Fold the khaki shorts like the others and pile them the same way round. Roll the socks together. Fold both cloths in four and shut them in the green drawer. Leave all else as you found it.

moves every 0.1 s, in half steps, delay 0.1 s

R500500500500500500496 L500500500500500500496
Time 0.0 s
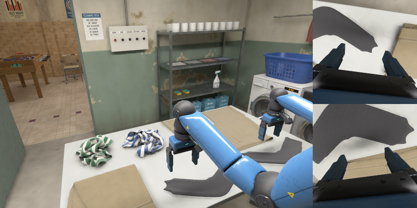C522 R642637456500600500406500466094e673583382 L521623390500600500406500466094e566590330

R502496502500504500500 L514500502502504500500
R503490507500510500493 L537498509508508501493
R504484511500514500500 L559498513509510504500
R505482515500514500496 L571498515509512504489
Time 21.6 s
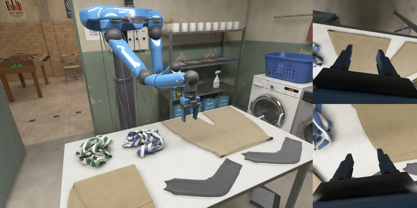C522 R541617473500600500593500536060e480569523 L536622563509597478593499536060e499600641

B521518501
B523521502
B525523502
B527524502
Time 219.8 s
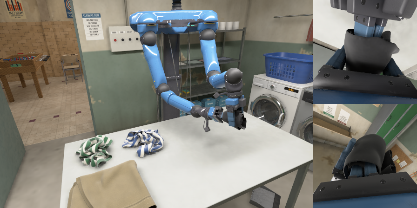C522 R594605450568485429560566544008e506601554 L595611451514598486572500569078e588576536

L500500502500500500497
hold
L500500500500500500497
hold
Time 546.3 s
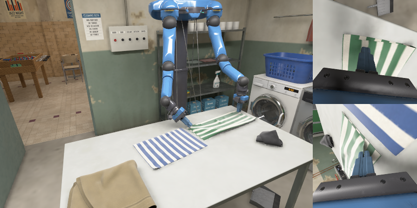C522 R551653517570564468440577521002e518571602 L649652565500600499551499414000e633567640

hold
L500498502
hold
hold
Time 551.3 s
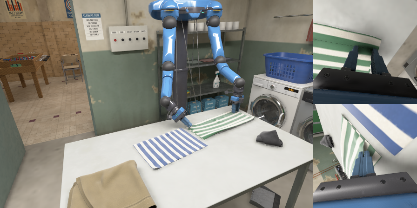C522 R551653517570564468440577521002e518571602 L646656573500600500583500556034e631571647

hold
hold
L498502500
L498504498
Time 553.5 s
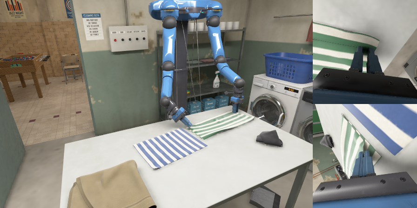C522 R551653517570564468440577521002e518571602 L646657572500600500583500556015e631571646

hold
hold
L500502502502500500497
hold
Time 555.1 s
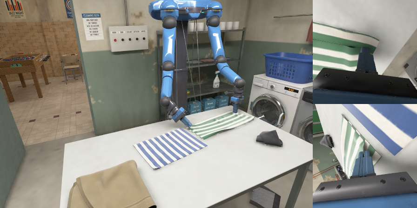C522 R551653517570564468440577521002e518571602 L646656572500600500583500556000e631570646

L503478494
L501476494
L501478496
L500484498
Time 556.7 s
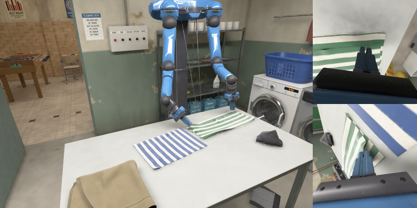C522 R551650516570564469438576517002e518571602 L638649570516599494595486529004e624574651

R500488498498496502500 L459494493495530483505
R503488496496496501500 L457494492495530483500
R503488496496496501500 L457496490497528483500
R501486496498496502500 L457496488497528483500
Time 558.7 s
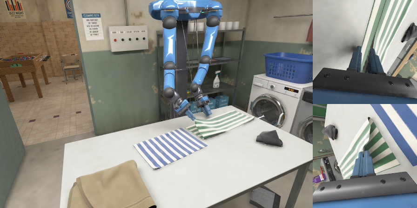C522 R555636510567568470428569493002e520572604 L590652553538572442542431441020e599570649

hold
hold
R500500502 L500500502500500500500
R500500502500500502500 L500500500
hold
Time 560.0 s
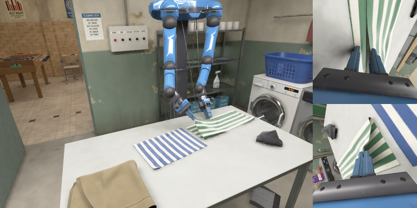C522 R555636510567568470427568492002e521572604 L589652545518571432518429432026e604571649

L513500472500506500500
L515500472
L517500473500502500500
L514500476
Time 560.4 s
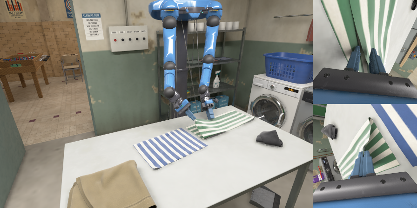C522 R555636510567568470427568492002e521572604 L591652538514571431514429431026e605567642

L515500482500502500500
L514500492
L514500500500498500500
L519498507500494500500
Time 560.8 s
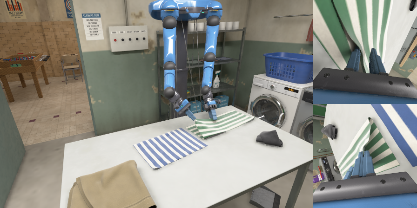C522 R555636510567568470427568492002e521572604 L595653534513571431513429430026e605562635

L524500514500490500500
L529500519500488500500
L533498522500488500500
L534498524500490500500
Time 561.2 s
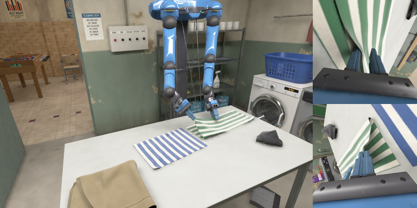C522 R555636510567568470427568492002e521572604 L600653537517571432517429431026e607566641

L536500525500490500500
L536500525498490500500
L537500523498490500500
L537500523500490500500
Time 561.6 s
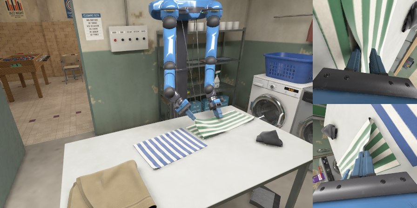C522 R555636510567568470427568492002e521572604 L608653542523571433523429433026e611572649

L535498522500492500500
L536498525500492500500
L540500527500492500500
L540500527500492500500
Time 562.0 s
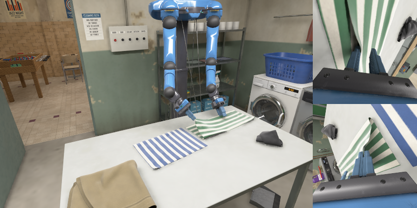C522 R555636510567568470427568492002e521572604 L616652547527571435527429435026e614576656

L542500528500492498500
L542500528500492498500
L540500527500494500500
L536498525500494500500
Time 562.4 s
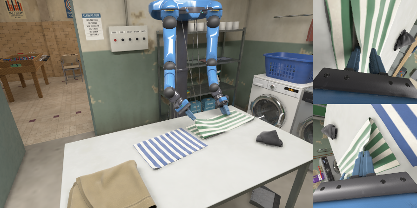C522 R555636510567568470427568492002e521572604 L625653553531571437531430436026e617579663

L534500524500492500500
L533500522498492500500
L527500519498492500500
L523500516500492500500
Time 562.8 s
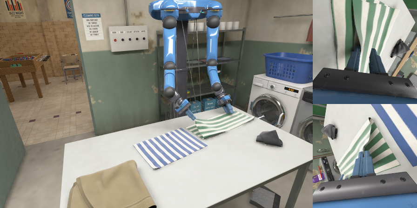C522 R555636510567568470427568492002e521572604 L633653559534571438534429438026e619581669

L518498511500492500500
L509498506
hold
hold
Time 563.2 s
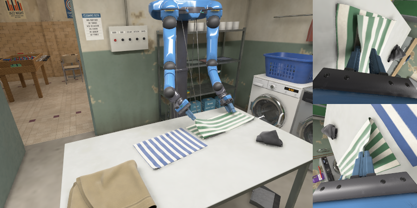C522 R555636510567568470427568492002e521572604 L637653561537571440538429440026e620581671

hold
L507500505
L514500513500500500497
L520500516
L525500519
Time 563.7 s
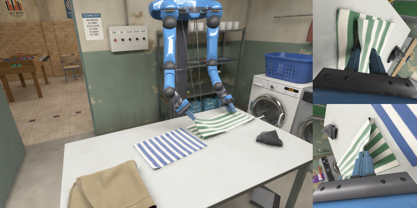C522 R555636510567568470427568492002e521572604 L638653562537571440538429440026e620581672

L527500521
L527502521
L525502519
L523500516500500498497
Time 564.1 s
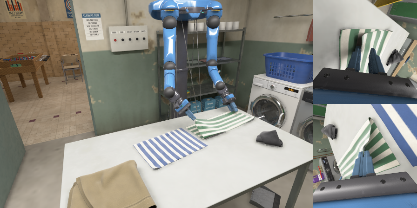C522 R555636510567568470427568492002e521572604 L644653567537571440538429440023e622582677

L518500515
L514498511
hold
L502500502
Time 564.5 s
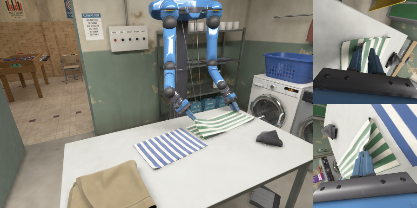C522 R555636510567568470427568492002e521572604 L648653570538570440537429440020e622583680

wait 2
L500500502500500500492
hold
L500500500
hold
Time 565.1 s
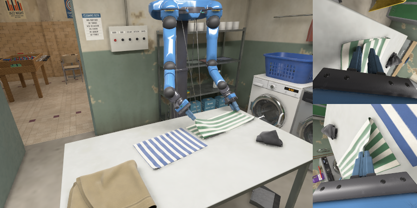C522 R555636510567568470427568492002e521572604 L649653570538571440537429440013e622583680

hold
hold
L500500502500500500495
L497504504
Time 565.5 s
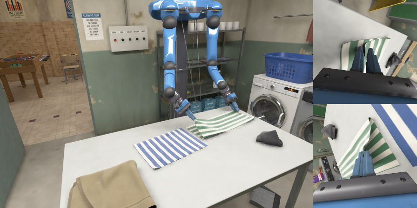C522 R555636510567568470427568492002e521572604 L649653570538570440537429440006e622583680

L497506506500500500495
L497504506
L497502504
hold
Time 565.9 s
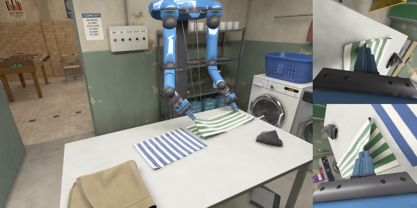C522 R555636510567568470427568492002e521572604 L648654571538570440537429440002e622583680

hold
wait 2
R500498498498500500500 L503492496502500502500
R503496496498498500500 L505480493
R503494494 L508472491502502502500
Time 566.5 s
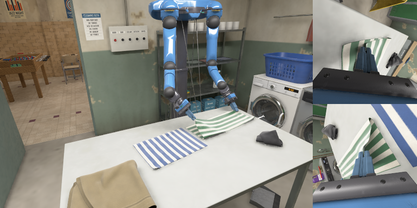C522 R555636510567568470427568492002e521572604 L648653570537571440538430440002e622583680

R503492492498498502500 L510470490
R503492492 L512468488499502504500
R503492492498498502500 L513466486501502504500
R505492493498498502500 L510466488
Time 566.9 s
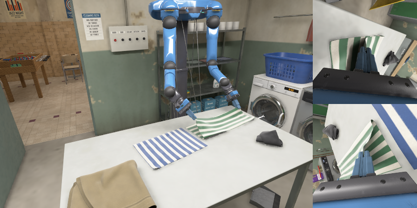C522 R556634508567568470427568490002e521572602 L651646568534572440538431439002e623583680

R506492491498498502500 L510468488502500502500
R506490489495498503500 L510470488
R506488489495498503500 L508468487502502502500
R506484489495498503500 L508468487
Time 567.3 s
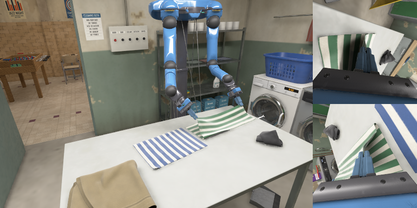C522 R557632506566568469426566487002e521571601 L653639565533574441539432437002e623583678

R506482487495498505500 L510468488502500502500
R508482487495498505500 L510468488
R509482485495498503500 L508470487502502502500
R509482485495498503500 L509470485
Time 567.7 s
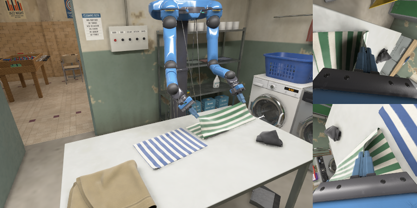C522 R559629503564569468424563484002e522570600 L655632562531575441540434437002e624582676

R511482486495498505500 L511472486502500502500
R511484484495498505500 L510474488502500502500
R509484481495498503500 L511474486500502502500
R511484484495498503500 L511476484502502502500
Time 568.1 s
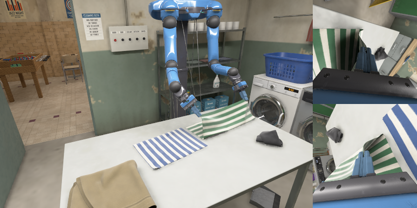C522 R561625499562570466422560480002e524569598 L657626559529576442540435436002e625581672

R511484482497498504500 L511478482
R512486480497498504500 L514478478502500502500
R514488478 L517480475504500503500
R517488475498502502500 L517480473504500503500
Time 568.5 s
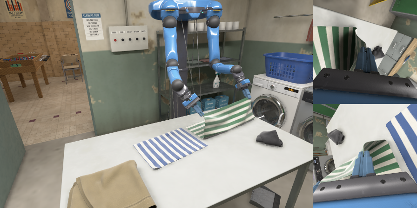C522 R564622495561571465421557478002e525566594 L660621554527577443541437434002e627580667

R517486473496502501500 L517482471502500502500
R517486473495500503500 L519482471502500502500
R515488472 L519482473504500503500
R514490476498500502500 L517484475
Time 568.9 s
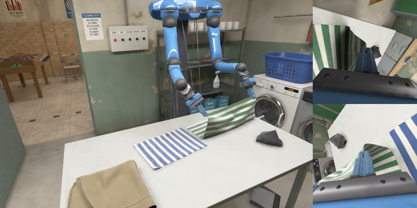C522 R568619488560571463420556477002e527562589 L664617548526579444542439433002e629577659

R514490478496500501500 L514486476502502502500
R511490482 L511488482502502502500
R506492487498502502500 L508490487502500502500
R503496494 L505494493
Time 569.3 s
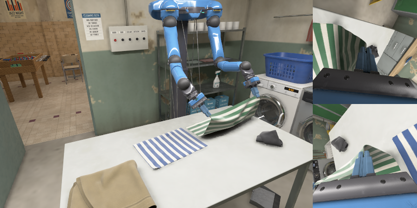C522 R571617484559571462420555476002e529557584 L667615543524580445542441432002e632574653

hold
hold
L500500502
hold
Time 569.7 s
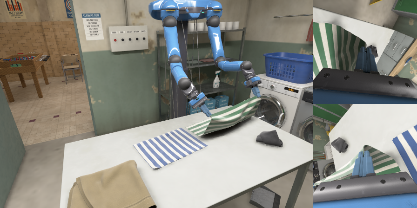C522 R571617483559571461419554476002e529557584 L668614542524580445543441432002e633573651

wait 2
R495506505 L494506509
R490512512502500498500 L489512518
R487514518 L485514526498500500500
R486512522502498498500 L485512528
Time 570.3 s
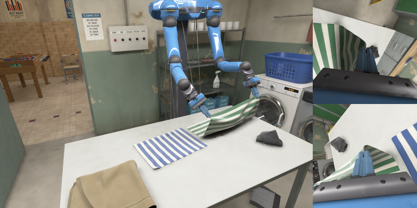C522 R570619485559571462420555477002e528558585 L666616544524580445543441432002e632574653

R486508524503498496500 L485512528498500498500
R486502524505500497500 L483508525498500498500
R485504526504500499500 L483506525
R483504525504498499500 L483506525498500500500
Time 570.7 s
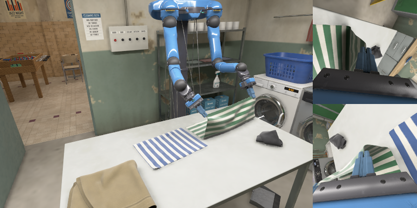C522 R567621490561571464421557478002e526562589 L663618550525579444542439433002e629578660

R483504525 L483510527
R486504524503500496500 L485510526
R485508526503500496500 L485510526498500500500
R485508526503500496500 L485512526
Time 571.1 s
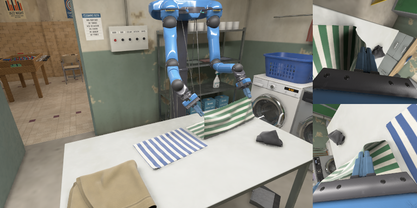C522 R563622495562571466422559479002e525566594 L659620556525578443542438433002e627580667

R486510524505500497500 L486514524498500498500
R488512524 L484516523
R486514524505500497500 L484518523
R485516526505502495500 L486520524498500498500
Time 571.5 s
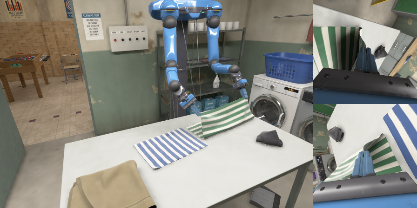C522 R560624501564570468423561481002e523569598 L656623561526578442541437434002e625582674

R485518526505504493500 L486522524
R485520526505504493500 L486522522496498497500
R488518522507504495500 L488520520
R491514517507504495500 L491516515498500498500
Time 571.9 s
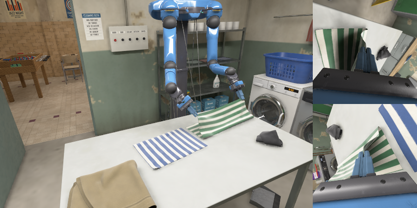C522 R557628506566568469426565485002e521572603 L653628566528576441541435435002e623583680

L495508507
hold
R500500500500502500500
hold
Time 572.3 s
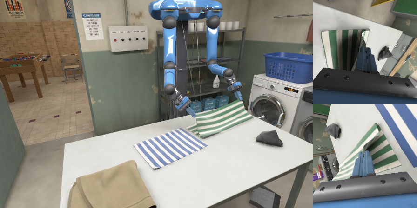C522 R555630508567568470427567488002e521572604 L651630568529575441540434436002e623583682

hold
hold
hold
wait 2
R497508504503502496500 L497508506
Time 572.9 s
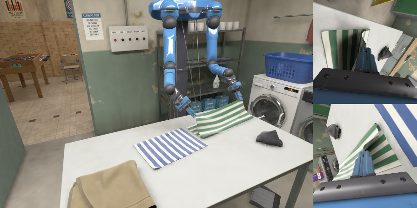C522 R555630509567568470427567489002e521572604 L651630568529575441540435436002e623583682

R494516511507504495500 L492516511498498498500
R491520515509506494500 L489522514
R489524516509506494500 L489524516
R491526517507506493500 L489526516500500498500
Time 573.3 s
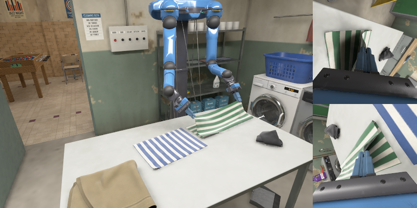C522 R554634510568567471429570494002e520573604 L650634570530575441540434437002e622583684

R491526515507506495500 L489526514
R491526515509508495500 L489526514498498498500
R494524513509510495500 L492526513
R494524513507510495500 L492526513498500498500
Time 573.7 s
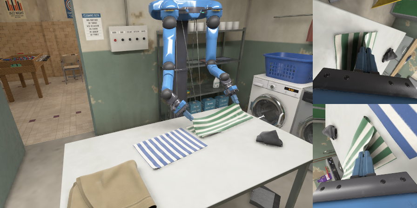C522 R552640514570566471432573502002e519573605 L648640574532574441539433437002e622584687

R494524513509508495500 L492526513498500498500
R494524511509508495500 L492526511496498497500
R494526511507510495500 L492526511
R492528511507510495500 L492528511498500498500
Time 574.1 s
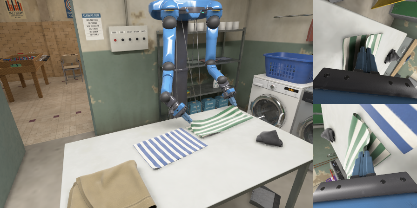C522 R551645516570565471435575511002e518573606 L646646576533572440538431439002e622584689

R492528511509508495500 L494530511498498498500
R494524509509508495500 L494528509498498498500
R495520507507508495500 L495522505
R497510506 L497512504500500498500
